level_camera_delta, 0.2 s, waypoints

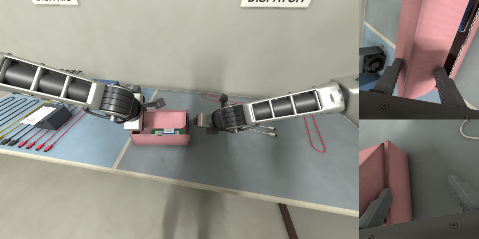R 94 404 376, -26 77 58, 96 25 9, 90. L -139 340 354, -1 80 60, 0 60 -80, 54. Base. Head 0 45. Camera 482, 0 70 71, 100 0 0

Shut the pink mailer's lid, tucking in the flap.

R500502500500500499500 L500518497506499500499
